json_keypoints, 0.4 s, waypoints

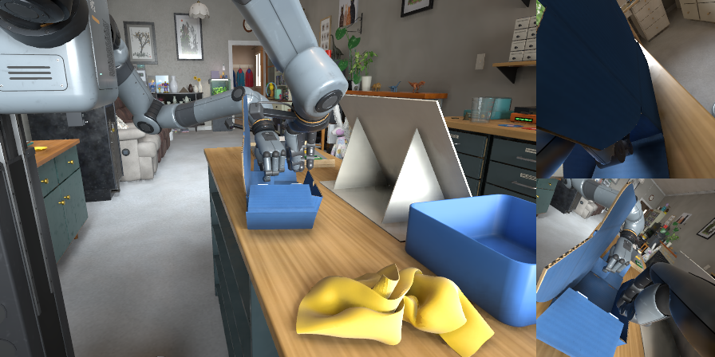R 475 -136 937, 8 26 -96, 25 93 27, 0, tips 16 48 122, 24 54 124, 6 49 123, -13 51 121. L 476 81 843, 1 -7 -100, -11 99 -7, 0, tips 16 -37 107, 24 -50 109, 6 -45 63, -14 -43 56. Base. Camera 250 -754 1096, 25 93 -27, 96 -27 -1
{"right": {"points": [465.8, -167.0, 1052.5, 472.9, -145.3, 934.3, 477.9, -126.7, 939.7], "thumb": [16.4, 48.3, 121.5], "index": [24.2, 54.4, 124.4], "middle": [5.6, 49.0, 123.3], "ring": [-12.9, 51.2, 120.6]}, "left": {"points": [475.6, 89.6, 962.6, 475.2, 90.6, 842.2, 477.3, 70.8, 843.7], "thumb": [16.1, -37.1, 107.3], "index": [24.2, -50.1, 109.0], "middle": [5.6, -44.8, 63.5], "ring": [-13.6, -42.7, 55.9]}, "base": [0.0, 0.0, 0.000]}

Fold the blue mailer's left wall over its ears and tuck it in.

{"right": {"points": [454.4, -229.7, 1021.7, 470.4, -181.0, 912.8, 475.7, -164.4, 922.8], "thumb": [23.4, 82.0, 99.3], "index": [22.1, 31.2, 112.4], "middle": [5.6, 39.1, 117.6], "ring": [-12.7, 51.3, 120.6]}, "left": {"points": [475.7, 90.1, 960.5, 475.4, 91.2, 840.1, 477.6, 71.2, 841.6], "thumb": [22.9, -60.0, 92.3], "index": [23.2, -28.9, 90.5], "middle": [5.6, -44.8, 63.4], "ring": [-13.4, -42.3, 56.3]}}
